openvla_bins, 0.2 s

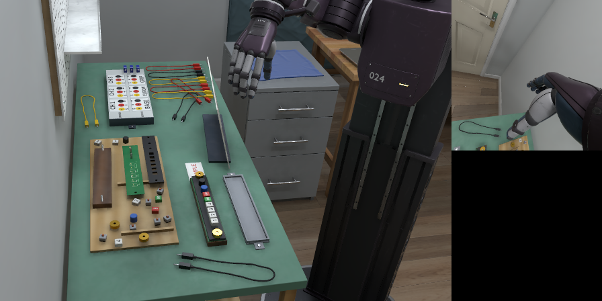R 61 -125 953, -5 86 50, -40 45 -80, 81, tips 13 -10 103, 18 89 104, 3 90 105, -11 90 102, -24 88 86. Base. Camera 896, 7 -84 -54

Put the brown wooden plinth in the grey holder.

130 140 122 123 124 120 255 128 128 128 128 128 128 128 128 128 128 128 128 128 128 128 128 128 128
